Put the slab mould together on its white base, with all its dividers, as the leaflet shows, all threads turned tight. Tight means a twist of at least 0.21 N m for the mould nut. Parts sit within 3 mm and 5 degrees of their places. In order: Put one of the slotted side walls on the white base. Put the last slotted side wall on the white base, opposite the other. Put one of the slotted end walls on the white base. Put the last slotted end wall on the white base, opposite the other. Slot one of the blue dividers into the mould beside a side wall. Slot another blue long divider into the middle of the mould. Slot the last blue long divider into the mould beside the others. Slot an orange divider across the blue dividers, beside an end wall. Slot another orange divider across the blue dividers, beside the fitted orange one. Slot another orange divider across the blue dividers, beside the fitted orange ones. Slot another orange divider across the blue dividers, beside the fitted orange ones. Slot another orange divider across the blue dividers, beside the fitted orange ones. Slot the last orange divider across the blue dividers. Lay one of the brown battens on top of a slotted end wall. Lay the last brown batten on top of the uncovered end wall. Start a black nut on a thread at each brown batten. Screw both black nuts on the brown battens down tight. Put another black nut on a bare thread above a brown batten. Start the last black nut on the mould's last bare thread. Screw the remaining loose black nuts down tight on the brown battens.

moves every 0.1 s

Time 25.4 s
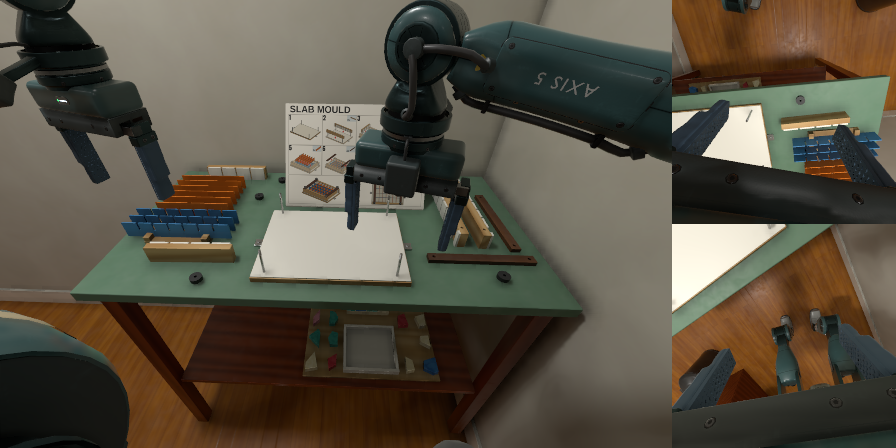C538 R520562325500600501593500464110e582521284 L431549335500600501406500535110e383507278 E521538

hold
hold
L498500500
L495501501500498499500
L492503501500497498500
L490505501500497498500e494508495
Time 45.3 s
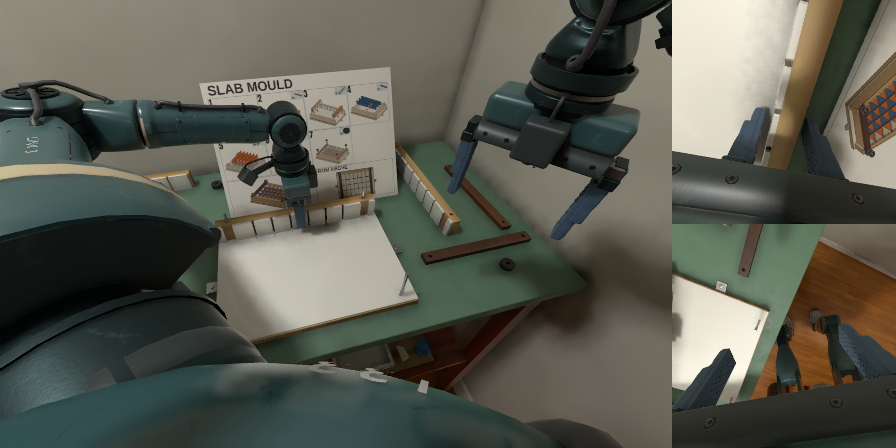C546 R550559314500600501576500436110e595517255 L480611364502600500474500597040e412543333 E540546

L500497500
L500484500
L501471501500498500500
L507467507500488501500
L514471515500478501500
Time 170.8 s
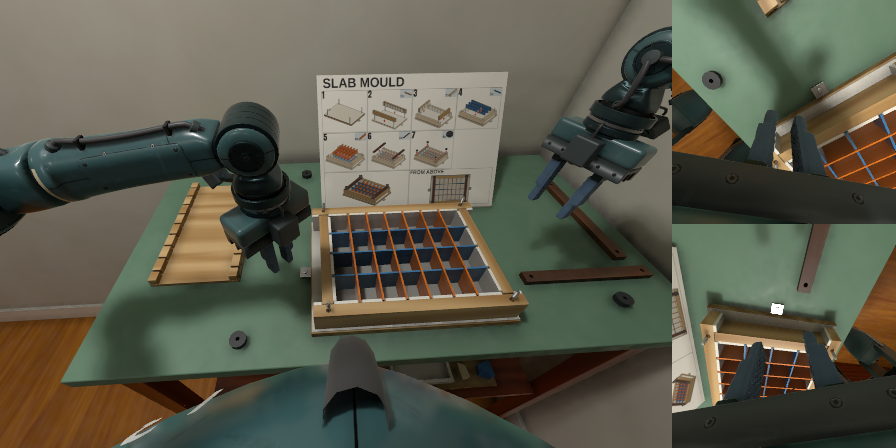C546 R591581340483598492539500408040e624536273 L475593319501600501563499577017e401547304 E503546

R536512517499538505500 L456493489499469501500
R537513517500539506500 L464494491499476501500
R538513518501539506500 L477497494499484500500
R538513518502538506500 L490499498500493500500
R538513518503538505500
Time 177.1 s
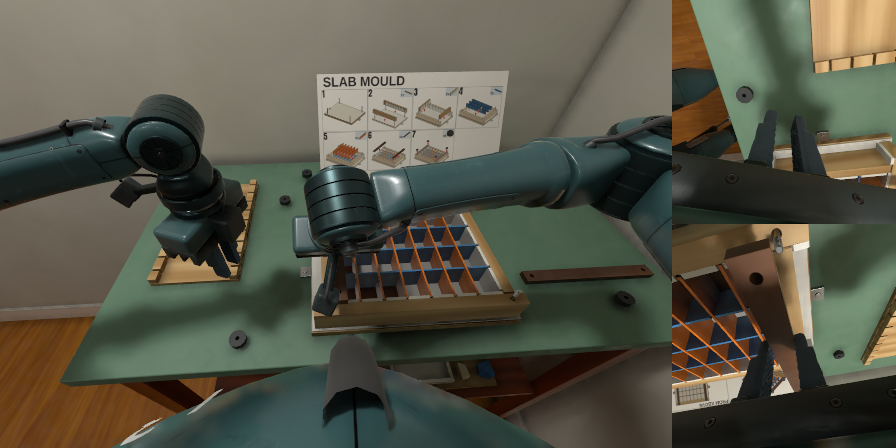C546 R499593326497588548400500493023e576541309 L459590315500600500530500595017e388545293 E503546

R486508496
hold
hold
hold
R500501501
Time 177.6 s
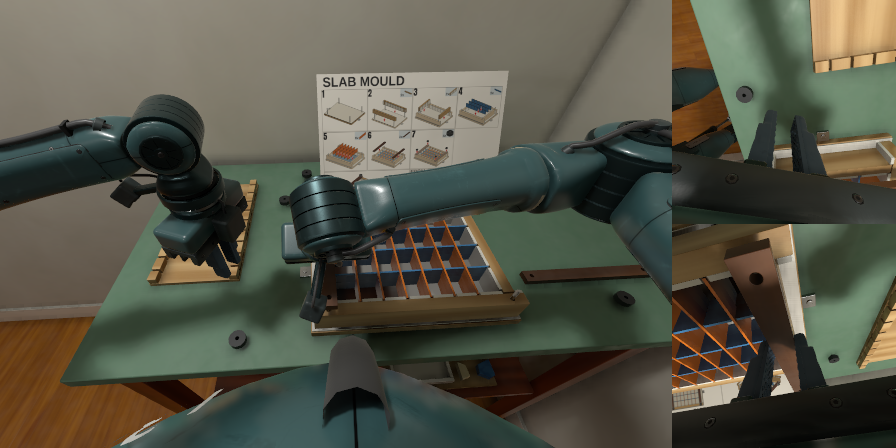C546 R496595325497588548400500493023e572543310 L459590315500600500530500595017e388545293 E503546

R500502502
R500504501
R500506500
R500507500
R500507500
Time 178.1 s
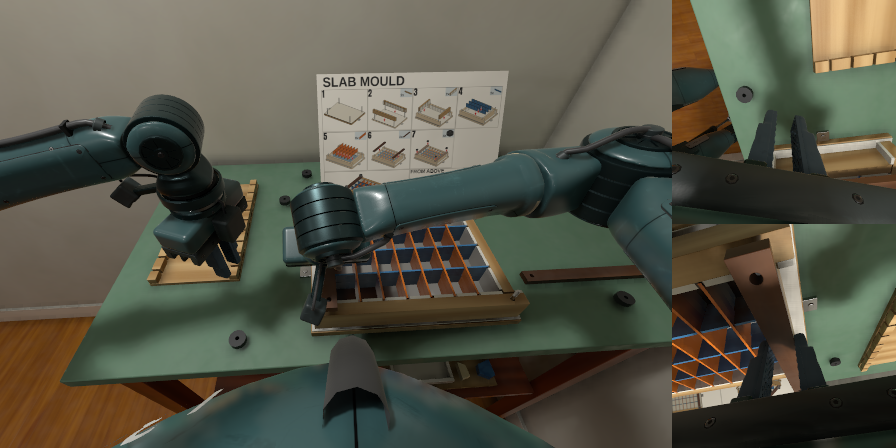C546 R496597325497588548400500493023e572544309 L459590315500600500530500595017e388545293 E503546

R500505500
hold
hold
hold
R500505500
R500510500
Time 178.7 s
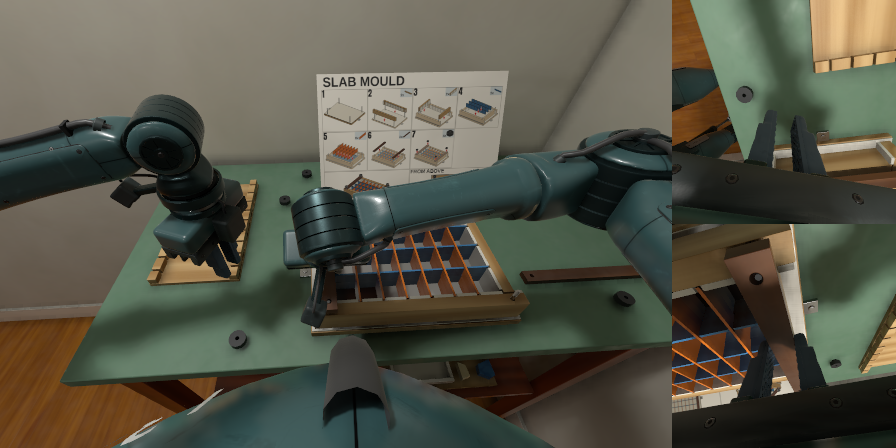C546 R496599325497588548400500493023e572545309 L459590315500600500530500595017e388545293 E503546

R500510500
R500506500
hold
hold
R500501500500500500517
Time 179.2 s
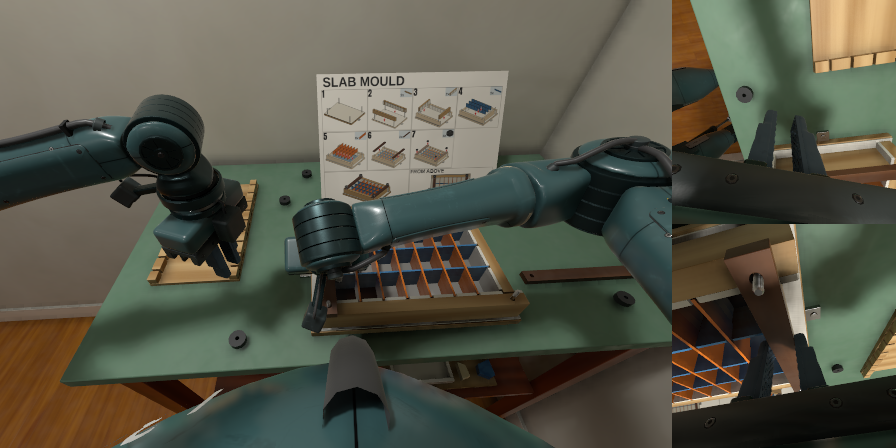C546 R496602326497588548400500493023e572547309 L459590315500600500530500595017e388545293 E503546

hold
hold
hold
R501498500500501500500
R506486500499502500500
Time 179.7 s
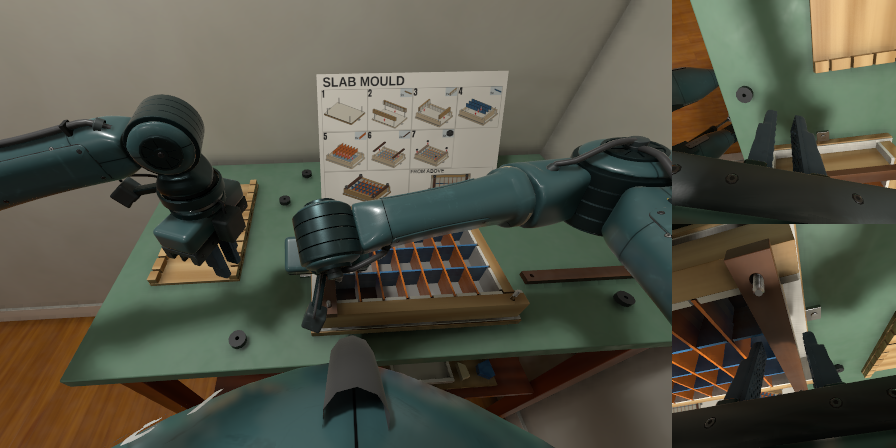C546 R497601325497588548400500494040e572547309 L459590315500600500530500595017e388545293 E503546

R515474501498505500500
R535480502496512500500e527488494
R553494502494518500500e541495488
R561501503494521501500e548500483
R562502503494522501500e549501479
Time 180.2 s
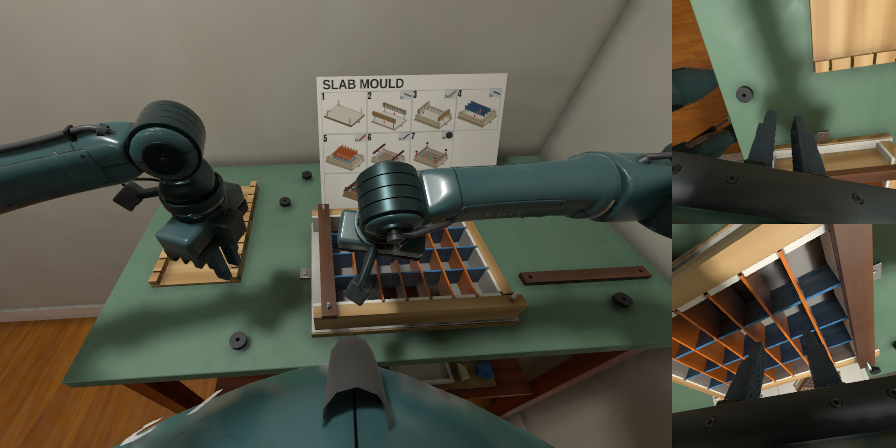C546 R520596327508592539402499522040e588544304 L459591315500600500530500595017e388545293 E503546

R561500502493521501500e545499476
R562500502493521502500e545499471
R561501502494522503500e542501468
R561501502494522503500e538499466
R560501502494521503500e536497464
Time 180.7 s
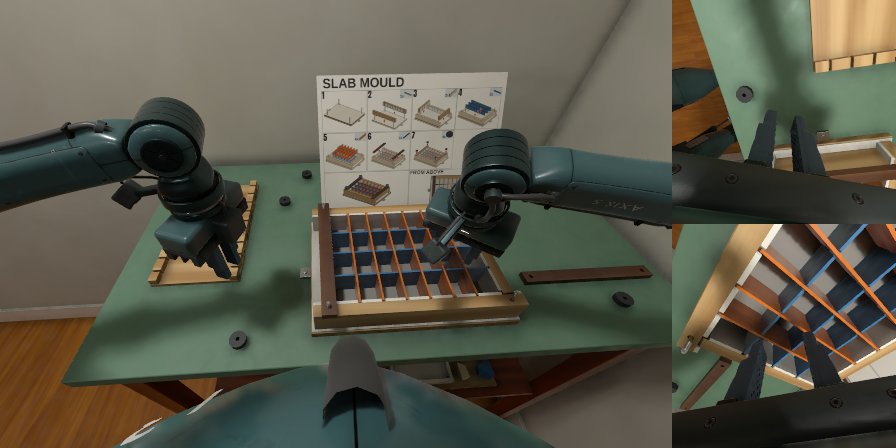C546 R554596328516596522419499559040e613544288 L459591315500600500530500595017e388546293 E503546

R559500502495521504500 L500500500
R559500503495521504500
R559500503495521504500
R559500503496521505500
R559500503497521505500
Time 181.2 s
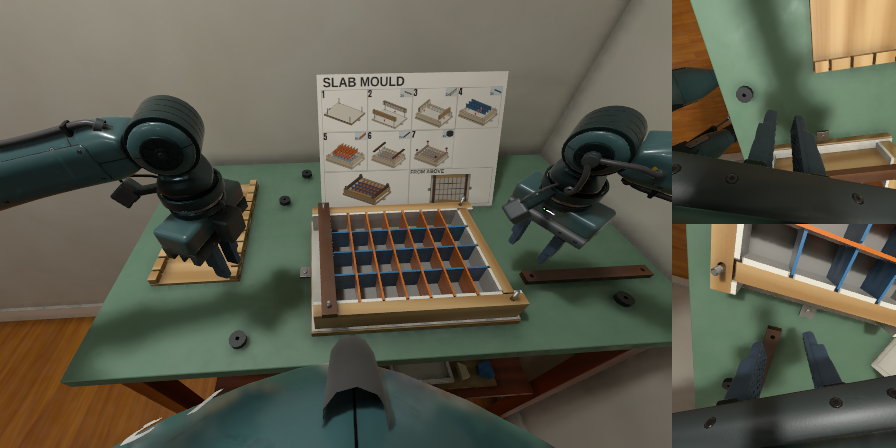C546 R586596329512599508449499586040e627542269 L459590315500600500530500595017e388545293 E503546

R558500503497521505500
R558501503497522505500
R558501504498521506500
R556501504499520506500
R547505503499517505500
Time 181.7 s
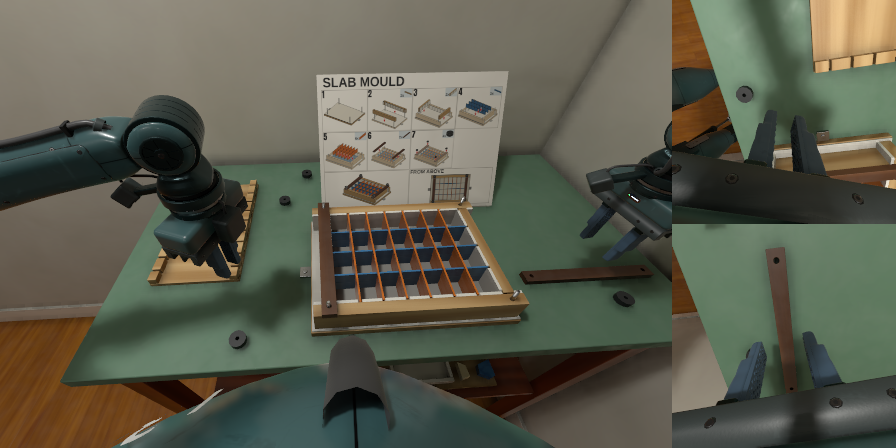C546 R618596331502600501485500599040e632542257 L459590315500600500530500595017e388545293 E503546

R534511502500513503500e502497496
R518519502500507501500e500500499
R506523501
R499517500
hold
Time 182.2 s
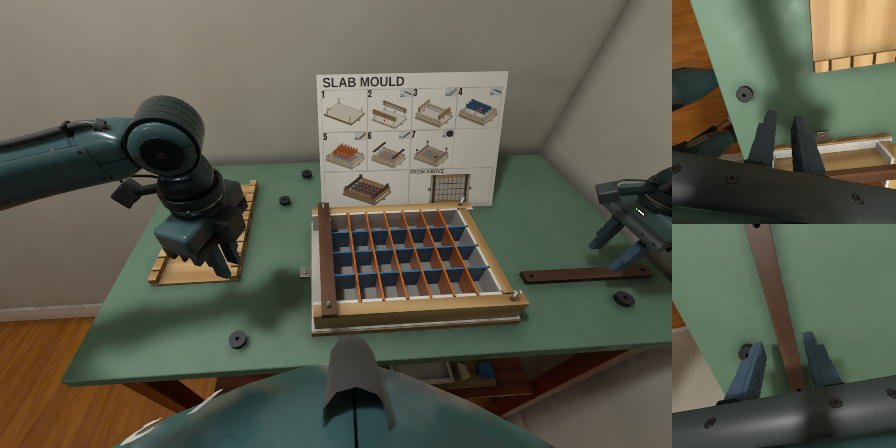C546 R624605331500600500494500600040e632543257 L459590315500600500530500595017e388545293 E503546

hold
hold
R500516500
R500531500
R500534500
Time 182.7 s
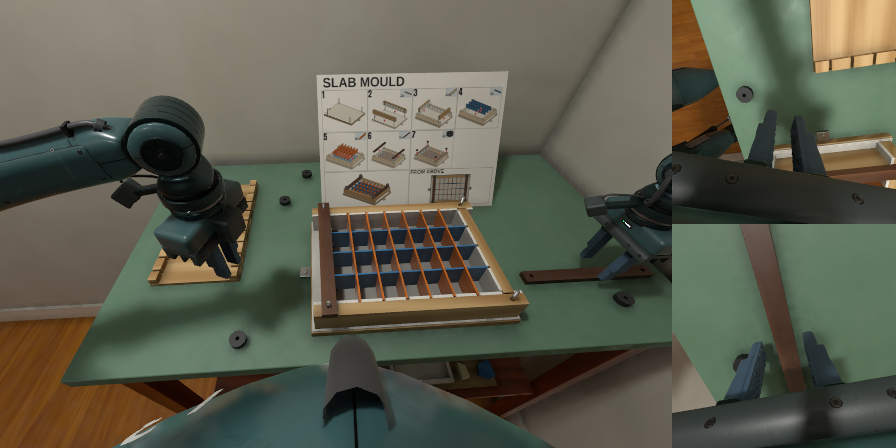C546 R624613331501600500494500600040e631545257 L459590315500600500530500595017e388545293 E503546

R500526500
R499514500
hold
R500500500
R500500499500500500460
hold
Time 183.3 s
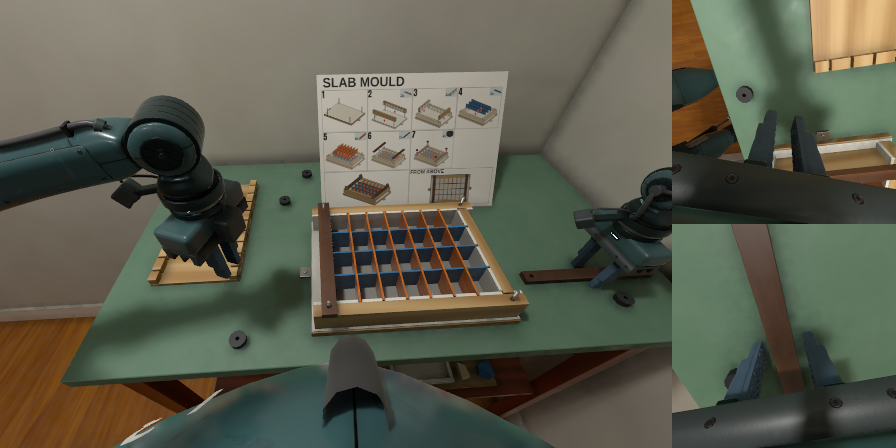C546 R624619331501600500494500600038e631547258 L459590315500600500530500595017e388545293 E503546

hold
hold
hold
hold
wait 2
R500481501
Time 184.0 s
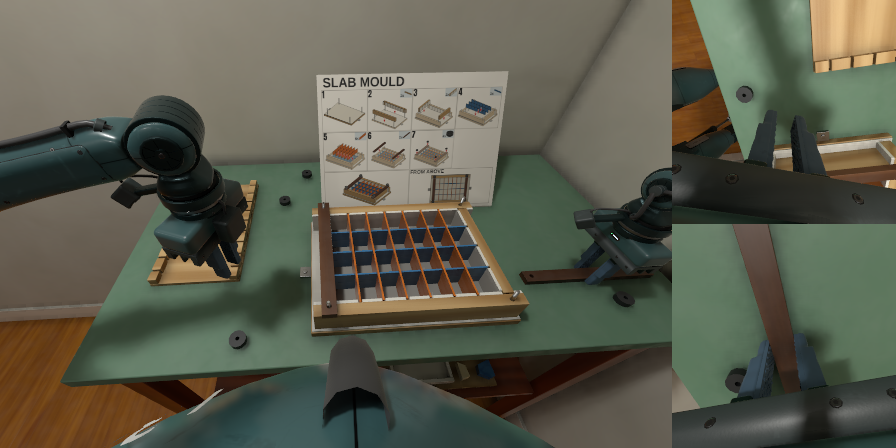C546 R624619331501600500494500600023e631547258 L459590315500600500530500595017e388545293 E503546

R500461501
R498447501500499500500
R493445501500495500500
R479458503500482500500
R465476505500470500500
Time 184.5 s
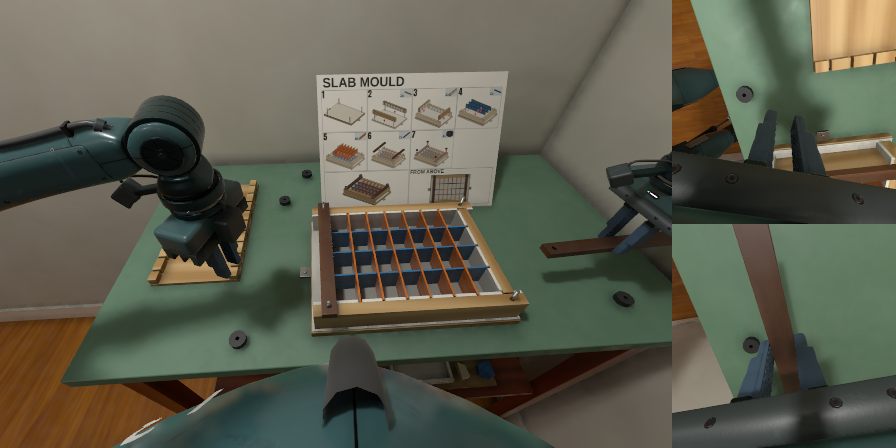C546 R620594332501600501482499598023e632542257 L459590315500600500530500595017e388545293 E503546

R457491506499464500500
R455498506499462500500e494497517
R455501505500462501500
R456500506500463501500
R456500506500463500500
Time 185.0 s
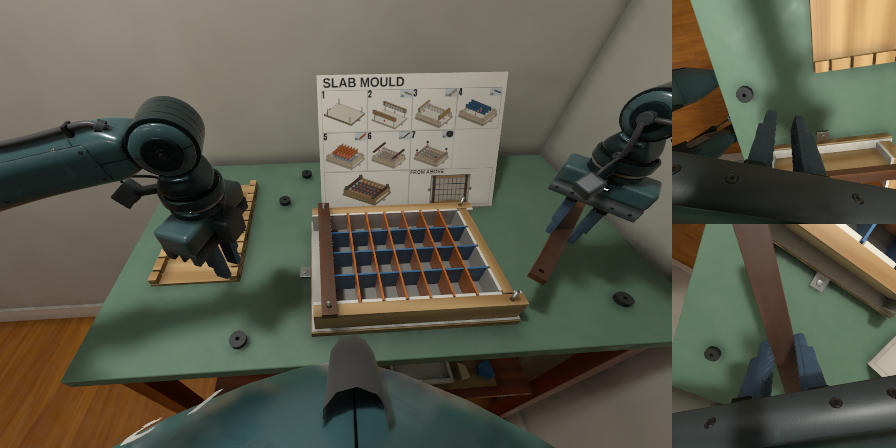C546 R596592335500600500423500564023e628541267 L459590315500600500530500595017e388545293 E503546

R455500506500463500500
R455500506500463501500
R457501505500464501500
R465506504500470500500
R476510503500479500500
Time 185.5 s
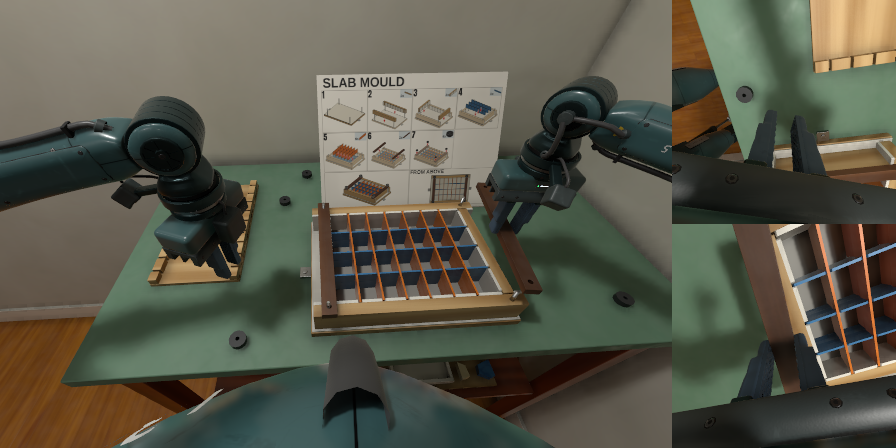C546 R573593338501600501400500503023e620543279 L459590315500600500530500595017e388545293 E503546

R488508502500489501500
R496503501
hold
hold
R500501500
R500503500501500500500
